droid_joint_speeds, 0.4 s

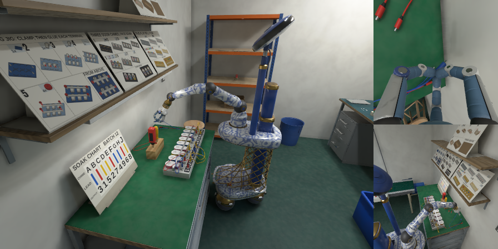R joints -33 52 -28 64 34 41 32, 740 229 117, 47 17 -86, 77 -56 31, 2, tips 0 -9 133, 7 4 129, -7 7 133. Torso joints 474. Base. Camera 79 1663 837, 24 -87 -43, -96 -27 0

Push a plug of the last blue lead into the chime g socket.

[-0.67, -0.34, -0.42, 0.42, -0.54, 0.11, -0.11, 1.00, 0.000, 0.007, -0.004, -0.008, -0.004, -0.005, 0.007, -0.004, -0.005, 0.001, 0.000, 0.000, 0.000]
